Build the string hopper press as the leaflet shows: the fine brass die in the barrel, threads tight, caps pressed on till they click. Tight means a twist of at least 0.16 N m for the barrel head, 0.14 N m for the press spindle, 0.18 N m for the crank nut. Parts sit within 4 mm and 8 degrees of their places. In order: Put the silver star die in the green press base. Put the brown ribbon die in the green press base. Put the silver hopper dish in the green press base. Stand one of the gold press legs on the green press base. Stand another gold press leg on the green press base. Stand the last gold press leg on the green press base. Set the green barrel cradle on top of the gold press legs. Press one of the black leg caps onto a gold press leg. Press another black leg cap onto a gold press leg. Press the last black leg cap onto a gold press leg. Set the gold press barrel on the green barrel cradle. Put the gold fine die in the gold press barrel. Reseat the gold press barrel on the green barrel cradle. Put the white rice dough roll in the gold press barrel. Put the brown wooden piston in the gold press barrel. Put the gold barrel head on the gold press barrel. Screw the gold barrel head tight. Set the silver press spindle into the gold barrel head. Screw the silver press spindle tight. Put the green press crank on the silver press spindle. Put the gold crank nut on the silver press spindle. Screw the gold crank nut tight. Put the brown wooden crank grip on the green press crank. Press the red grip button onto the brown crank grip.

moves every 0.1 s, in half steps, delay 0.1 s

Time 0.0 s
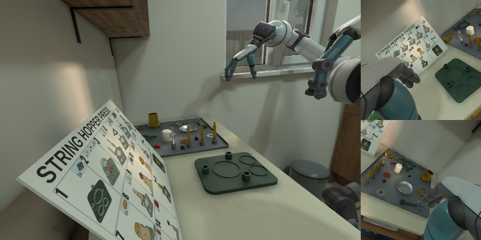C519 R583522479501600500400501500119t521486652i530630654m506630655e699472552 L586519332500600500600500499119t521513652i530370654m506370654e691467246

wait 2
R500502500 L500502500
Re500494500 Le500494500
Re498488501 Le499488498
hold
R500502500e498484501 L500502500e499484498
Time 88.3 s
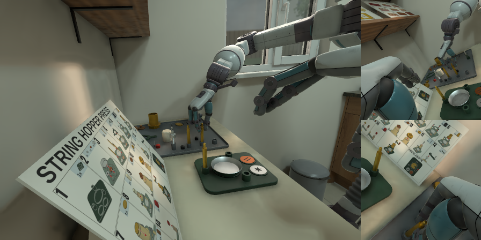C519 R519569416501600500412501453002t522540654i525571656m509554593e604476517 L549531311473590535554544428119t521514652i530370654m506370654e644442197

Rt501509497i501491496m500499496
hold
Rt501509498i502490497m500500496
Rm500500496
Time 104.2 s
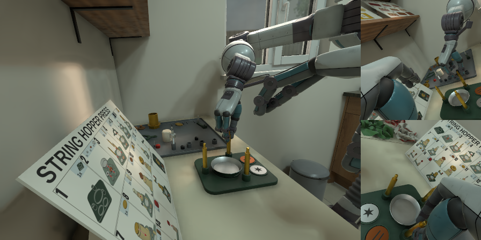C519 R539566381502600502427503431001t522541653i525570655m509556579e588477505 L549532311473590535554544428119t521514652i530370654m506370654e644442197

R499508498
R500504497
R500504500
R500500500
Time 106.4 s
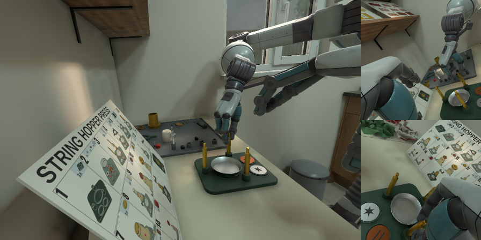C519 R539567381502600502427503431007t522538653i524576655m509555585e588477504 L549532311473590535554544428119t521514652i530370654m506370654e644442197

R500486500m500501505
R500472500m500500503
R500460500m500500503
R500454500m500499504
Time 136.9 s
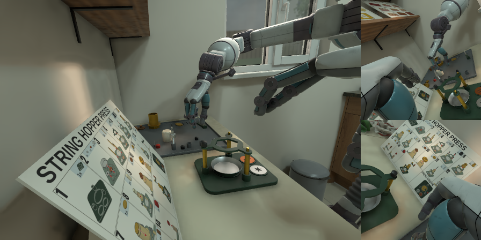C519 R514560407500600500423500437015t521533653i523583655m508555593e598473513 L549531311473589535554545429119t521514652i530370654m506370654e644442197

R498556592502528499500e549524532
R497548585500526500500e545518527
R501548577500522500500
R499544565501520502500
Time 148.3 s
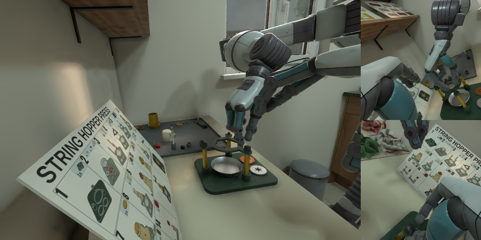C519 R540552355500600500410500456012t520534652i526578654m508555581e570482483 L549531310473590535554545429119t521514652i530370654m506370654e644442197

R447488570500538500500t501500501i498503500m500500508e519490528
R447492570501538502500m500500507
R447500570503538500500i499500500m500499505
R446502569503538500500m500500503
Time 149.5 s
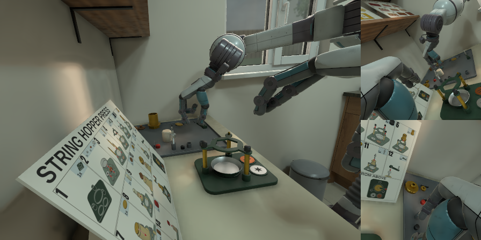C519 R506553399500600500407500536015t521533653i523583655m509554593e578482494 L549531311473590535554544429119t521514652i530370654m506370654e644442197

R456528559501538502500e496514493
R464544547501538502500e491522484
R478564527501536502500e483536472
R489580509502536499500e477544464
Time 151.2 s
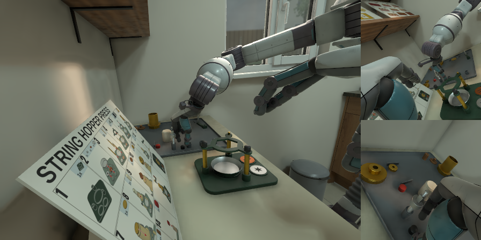C519 R497580410500600500438500579015t521533653i523583655m509554593e573496484 L549531311473590535554544428119t521514652i530370654m506370654e644442197

R497508497
R500510500
R500512500
R500512500
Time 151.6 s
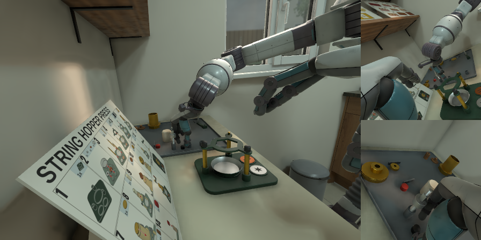C519 R497582410500600500438500579015t521533653i523583655m509554593e572498483 L549532311473590535554544428119t521514652i530370654m506370654e644442197

R500510500
R500510500
R500510500
R500510500
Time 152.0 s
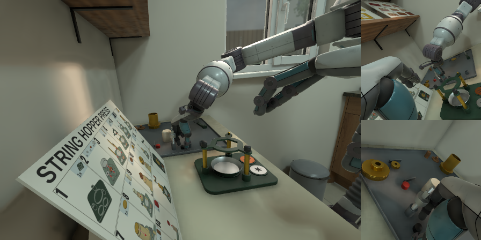C519 R497584410500600500438500579015t521533653i523583655m509554593e572499482 L549531311473590535554544428119t521514652i530370654m506370654e644442197

R500510500
R500510500
R500512500
R500500500
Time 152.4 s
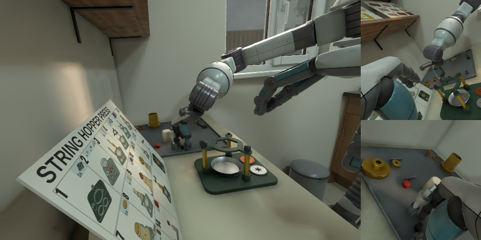C519 R496585410500600500438500579015t521533653i523583655m509554593e573499482 L549531311473590535554544428119t521514652i530370654m506370654e644442197

hold
hold
hold
hold
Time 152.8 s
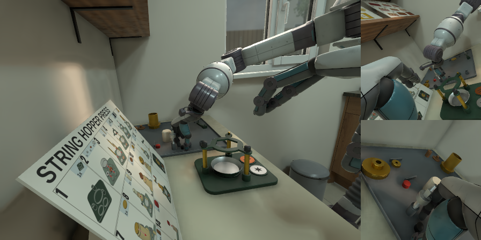C519 R496585410500600500438500579015t521533653i523583655m509554593e573500482 L549532311473590535554544428119t521514652i530370654m506370654e644442197

hold
R502498499t500503500i500497500
R502498499500500497500t500505500i500495500
R502498499
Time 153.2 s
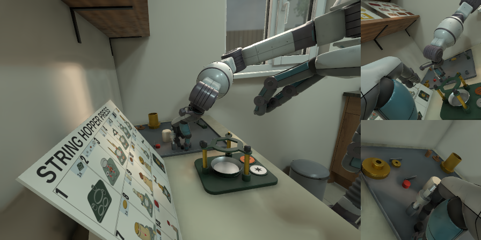C519 R497585410501600500438500579012t521535653i523580655m509554593e572499482 L549532311473590535554544428119t521514652i530370654m506370654e644442197

Rt500505500i501495500
Rt500504500i501495500
Rt500504500i501495500
Rt500501500i500498500
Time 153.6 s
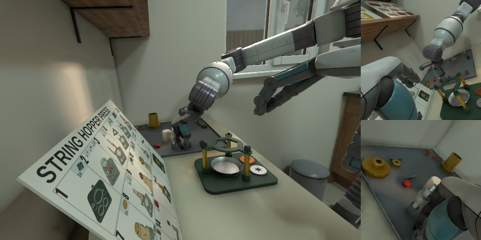C519 R497585409501600500438501579005t521540653i524576655m509554593e572499482 L549531311473590535554544428119t521514652i530370654m506370654e644442197

Rt500504499i500496499m500500499
Rt501510497i501491497m500500496
Rt501514495i502487495
Rt502513496m500500496
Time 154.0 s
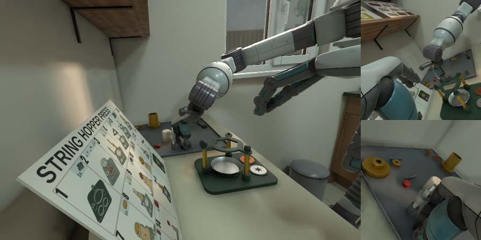C519 R497585409501600500438501579003t521541653i524574655m509555590e572499482 L549532311473590535554544428119t521514652i530370654m506370654e644442197

Rt502514496i502486496m500500496
Ri502487496m500500496
Rm500500496
Rm500500496
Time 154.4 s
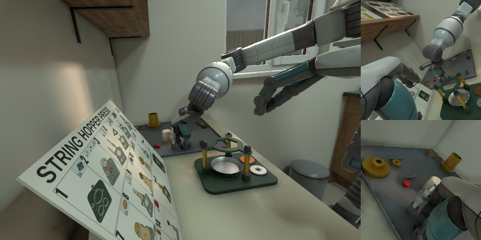C519 R497585409501600500438501579002t521541653i524574655m509555585e572499482 L549531311473590535554544428119t521514652i530370654m506370654e644442197

R500498500
R500486500500498500500m500500496
R500472500500494500500
R500452500500486500500
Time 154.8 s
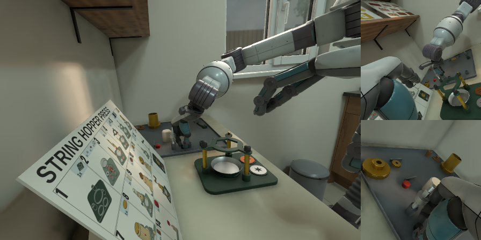C519 R497582409501600500437500577002t521541653i524574655m509555581e573498483 L549532311473590535554544429119t521514652i530370654m506370654e644442197

R501438502500476500500m500501498e511460530
R501420502498468501500e516450536
R503412500500464500500e521448543
R510412494500462500500e524450540
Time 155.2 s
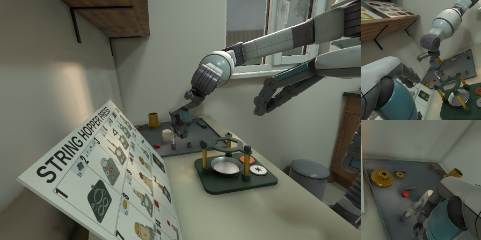C519 R497566409501600501422500562003t521541653i524574655m509556579e576489490 L549531311473590535554545429119t521514652i530370654m506370654e644442197

R522424486500462500500e526458539
R544446472498462501500e525472534
R567474458499460498500e522486528
R578490450499460498500e520496523
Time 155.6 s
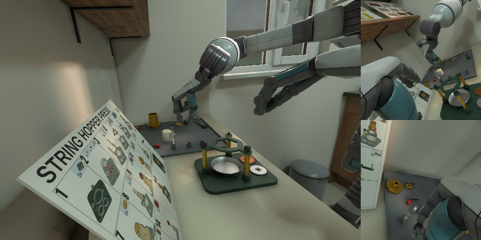C519 R506555404500600501407500538003t521541653i524574655m509556579e581483497 L549532311473590535554544429119t521514652i530370654m506370654e644442197

R577488448498460501500e519494518
R580492449500462500500e516496518
R579492447499462498500e512496514
R577492448499462498500e509496511
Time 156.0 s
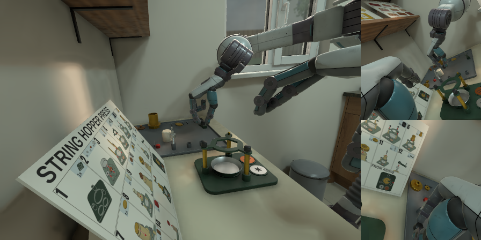C519 R522552393499600501401499510003t521541653i524574655m509556579e583482500 L549531311473590535554544429119t521514652i530370654m506370654e644442197

R574492451499462498500e508496509
R568496456499466498500e505498503
R558502463499472498500e504502502
R540514473499480498500e503506503
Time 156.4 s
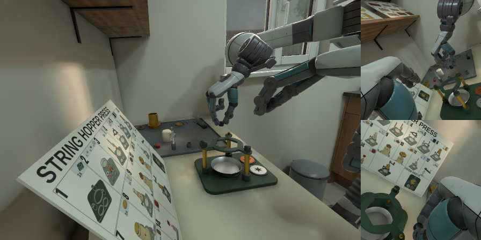C519 R536551384499600501401499486003t521541653i524574655m509556579e585481501 L549531311473590535554544428119t521514652i530370654m506370654e644442197

R524522485499486498500
R510516494
R502504499
R500500500
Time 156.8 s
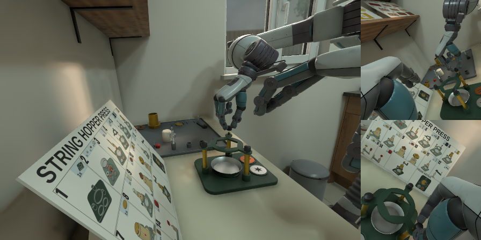C519 R539554382499600500402499480003t521541653i524574655m509556579e585483501 L549531311473590535554544428119t521514652i530370654m506370654e644442197

hold
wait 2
R499502498
R497502497500500497500
R497504497t504514496
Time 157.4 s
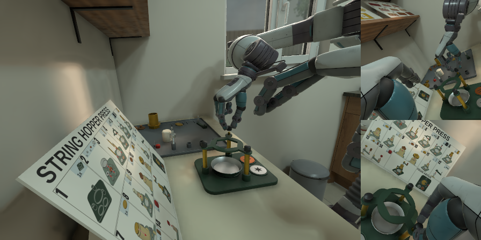C519 R539555382500600500402500480003t521541653i524574655m509556579e585483501 L549532311473590535554544428119t521514652i530370654m506370654e644442197

R497504497500500497500
R497506497500500497500
hold
R500504500
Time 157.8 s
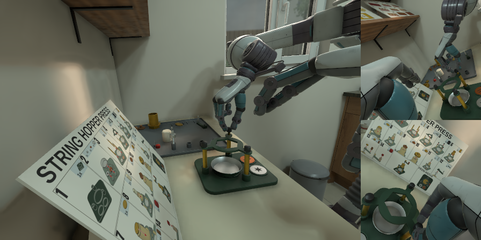C519 R539555381502600500402502480003t522541653i524574655m509556579e584483500 L549532311473590535554544428119t521514652i530370654m506370654e644442197

R501506502
R500510500
R500510500
R500510500
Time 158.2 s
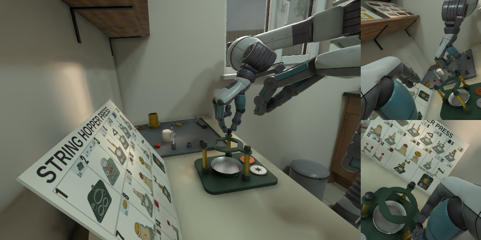C519 R539557381502600500402502480003t522541653i524574655m509556579e584484500 L549532311473590535554544428119t521514652i530370654m506370654e644442197

R500510500
R500508500
R500504500
hold
hold
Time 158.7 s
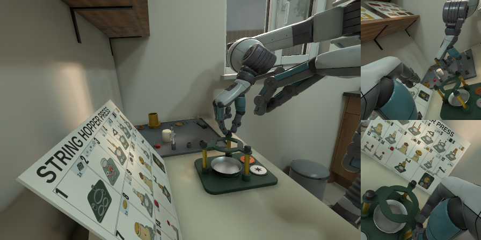C519 R539558381502600500402502480003t522541653i524574654m509556579e584485500 L549531311473590535554544428119t521514652i530370654m506370654e644442197

R500506500t502521493i503480493m500500501
R500508500t503527490i505475490
R500512500
R501514502i504474489m500500499
R501518502
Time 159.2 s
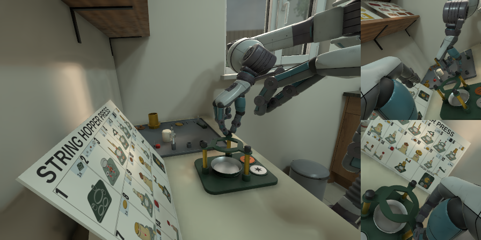C519 R539559381501600500402501480001t519543652i529573655m509556579e584485500 L549531311473590535554544428119t521514652i530370654m506370654e644442197

R498520501t508525491
R500522503
R501526504t507526491
R501528504
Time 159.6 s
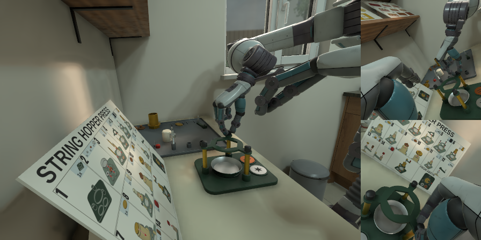C519 R539559381501600499402500480002t517542652i524572654m509556578e584486500 L550531310473590535554544429119t521514652i530370654m506370654e644442197

hold
hold
R500516503t506520494i503481493
R500504500502500499500t502507498i501493498e497492503
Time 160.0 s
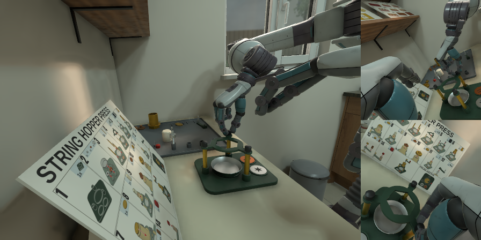C519 R539559381500600499402500480002t517542652i525572654m509556578e584486500 L550532310473590535554544429119t521514652i530370654m506370654e644442197

R500502500500500500500t500499500i499500500
Ri500501500
R501494502
R501486502t501500500i500501500
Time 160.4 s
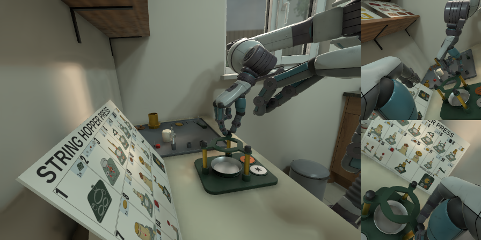C519 R539559381500600499402500480005t516540652i524574654m509556578e584485500 L549532311473590535554544428119t521514652i530370654m506370654e644442197

R498476501t501498500i500502500
R498474501
R500482500t502497500m500500502
R502494499t503498500i499502500m500499509
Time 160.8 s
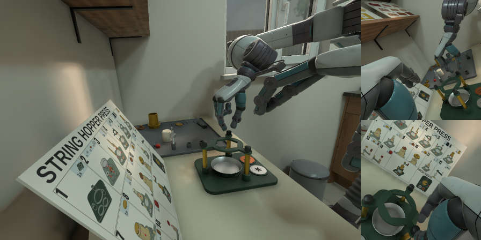C519 R539554381500600499402500480008t517538652i524576654m509556579e584483501 L549531311473590535554544428119t521514652i530370654m506370654e644442197

Ri499502500m500499506
Rt502500501i499502501m500499509
Rt502500501i500502501m500500502
Rt501495502i500508502m500499506
